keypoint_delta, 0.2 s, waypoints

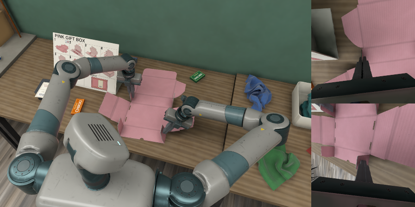R 16 1131 706, -43 90 9, 88 44 -18, 0. L -173 1158 972, -1 100 0, 98 1 -20, 2. Base. Camera 1972, -2 79 62, 100 3 0

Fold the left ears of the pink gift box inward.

R467524506496499501504503499 L500500500496500502505500500 B500500500
